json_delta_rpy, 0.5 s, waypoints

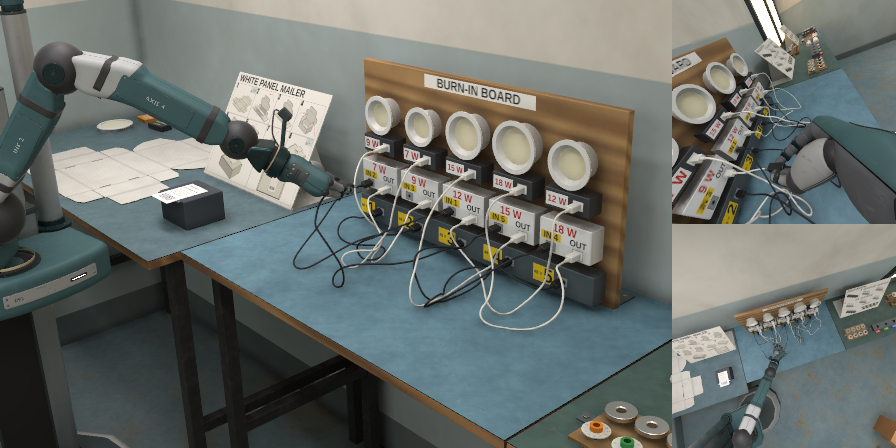R 539 513 191, 5 88 -47, 93 -21 -31, 0, tips 13 37 124, 16 58 126, 7 44 63. Base. Camera 1732 -695 802, -66 65 -38, 72 70 -5

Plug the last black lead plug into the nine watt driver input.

{"arm": {"position": {"x": 0.3, "y": -0.7, "z": -0.1}, "rotation": {"roll": -0.1, "pitch": -0.1, "yaw": 0.0}, "thumb": {"thumb_x": 3.8, "thumb_y": 18.3, "thumb_z": -7.0}, "index": {"index_x": 3.7, "index_y": -20.4, "index_z": -8.6}, "middle": {"middle_x": -0.1, "middle_y": 0.0, "middle_z": -0.2}}, "base": {"forward": -32.0, "left": 0.0, "turn_left": -0.1}}
